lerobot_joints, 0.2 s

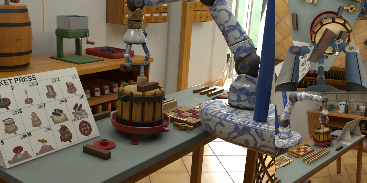R joints 2 31 57 86 -26 77 -103, 442 284 285, 0 1 -100, -94 35 1, 44, tips 0 -20 145, 31 16 146, -30 17 146. Torso joints 519. Base. Camera -482 1504 572, 57 -78 -25, -80 -60 4
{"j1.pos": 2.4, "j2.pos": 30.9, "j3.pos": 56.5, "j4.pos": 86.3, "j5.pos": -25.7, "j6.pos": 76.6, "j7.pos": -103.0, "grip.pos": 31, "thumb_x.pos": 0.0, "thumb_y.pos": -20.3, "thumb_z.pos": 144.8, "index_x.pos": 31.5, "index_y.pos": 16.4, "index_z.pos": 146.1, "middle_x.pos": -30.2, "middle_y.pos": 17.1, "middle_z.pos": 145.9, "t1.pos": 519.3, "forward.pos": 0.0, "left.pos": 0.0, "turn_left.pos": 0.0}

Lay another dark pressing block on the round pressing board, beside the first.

{"j1.pos": 4.6, "j2.pos": 31.5, "j3.pos": 61.1, "j4.pos": 88.2, "j5.pos": -27.5, "j6.pos": 76.9, "j7.pos": -113.6, "grip.pos": 21, "thumb_x.pos": 0.0, "thumb_y.pos": -9.0, "thumb_z.pos": 139.4, "index_x.pos": 27.2, "index_y.pos": 8.4, "index_z.pos": 144.1, "middle_x.pos": -26.3, "middle_y.pos": 9.0, "middle_z.pos": 143.8, "t1.pos": 520.2, "forward.pos": -0.1, "left.pos": 0.0, "turn_left.pos": 0.0}
